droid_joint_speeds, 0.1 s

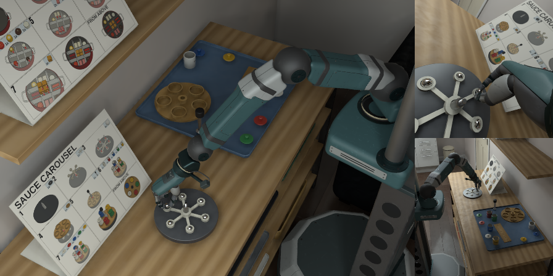R joints -53 61 80 2 0, 457 554 42, 0 0 -100, 60 80 0, 4, tips 16 32 125, 16 58 126, 6 44 65. Torso joints 666. Base. Camera -294 1330 1473, 42 -55 -73, -79 -61 0

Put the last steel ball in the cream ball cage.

[0.00, 0.00, 0.00, 0.00, 0.00, 1.00, -0.010, -0.030, 0.010, -0.010, 0.030, 0.010, 0.000, 0.000, 0.000, 0.000, 0.000, 0.000, 0.00]
